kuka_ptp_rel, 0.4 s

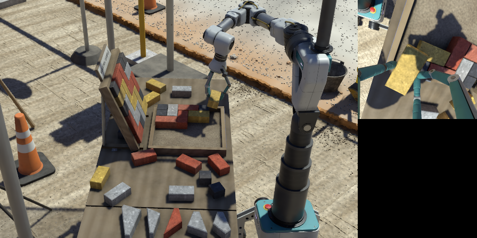R joints 80 71 -81 129 -104 87 -108, 397 -247 979, 20 -2 -98, 95 -23 20, 31, tips 0 -56 199, 5 2 198, -4 2 198. Torso joints 406. Base. Camera 646 1798 2288, -4 -82 -58, -100 5 0

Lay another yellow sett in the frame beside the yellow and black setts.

PTP_REL {A1 -0.17, A2 -2.01, A3 0.24, A4 1.12, A5 -0.58, A6 0.64, A7 -0.47}
GRIP(29.9)
